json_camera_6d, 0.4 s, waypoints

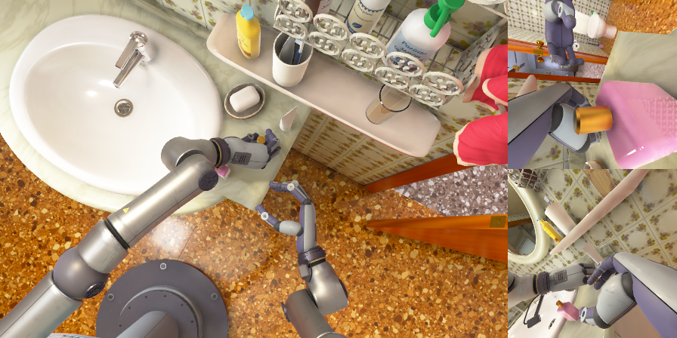R 35 67 961, -83 -46 31, 51 -85 11, 45, tips 16 21 137, 25 82 138, 5 82 138, -15 83 134. L 17 -73 1038, 28 -50 82, -91 -40 6, 13, tips 16 -37 135, 24 -68 138, 6 -65 137, -13 -62 134. Camera 1039, 0 -13 -99
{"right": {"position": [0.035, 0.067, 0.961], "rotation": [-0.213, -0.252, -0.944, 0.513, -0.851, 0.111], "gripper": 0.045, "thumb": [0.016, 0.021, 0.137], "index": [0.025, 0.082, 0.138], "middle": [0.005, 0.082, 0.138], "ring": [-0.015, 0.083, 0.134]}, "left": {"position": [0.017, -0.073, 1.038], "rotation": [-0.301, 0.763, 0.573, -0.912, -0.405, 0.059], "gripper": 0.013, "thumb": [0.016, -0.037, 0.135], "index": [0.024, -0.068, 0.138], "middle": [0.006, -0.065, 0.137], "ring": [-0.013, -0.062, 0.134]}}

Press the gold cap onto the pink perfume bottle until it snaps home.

{"right": {"position": [0.035, 0.067, 0.961], "rotation": [-0.213, -0.252, -0.944, 0.513, -0.851, 0.111], "gripper": 0.044, "thumb": [0.017, 0.021, 0.137], "index": [0.025, 0.082, 0.138], "middle": [0.005, 0.082, 0.138], "ring": [-0.015, 0.083, 0.134]}, "left": {"position": [0.016, -0.076, 1.015], "rotation": [-0.305, 0.763, 0.570, -0.912, -0.406, 0.055], "gripper": 0.000, "thumb": [0.019, -0.056, 0.129], "index": [0.023, -0.052, 0.132], "middle": [0.005, -0.059, 0.135], "ring": [-0.013, -0.062, 0.134]}}
